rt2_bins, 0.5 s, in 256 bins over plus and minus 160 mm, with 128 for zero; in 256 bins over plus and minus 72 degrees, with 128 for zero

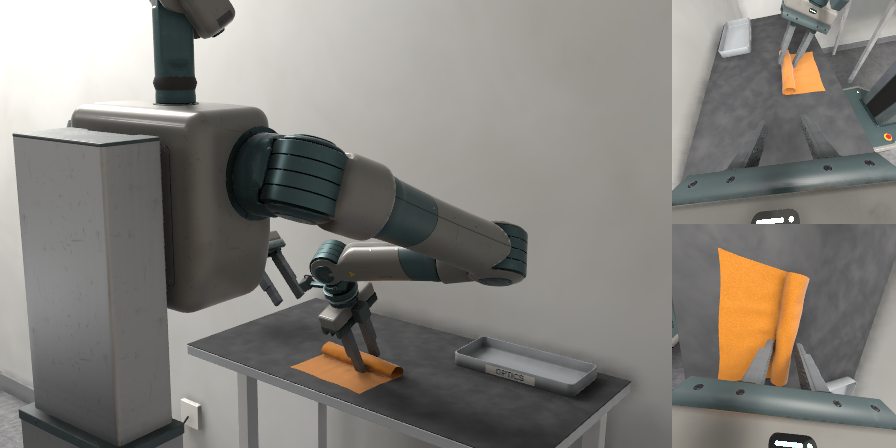R 525 -31 26, 43 -3 -90, 90 -7 43, 40. L 578 232 99, -5 -71 -71, -100 7 0, 60. Base. Camera -787 -949 677, 78 59 -22, 61 -80 0

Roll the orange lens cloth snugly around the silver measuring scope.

0 124 129 140 128 135 128 174 128 128 128 128 128 128 135 128 128 128
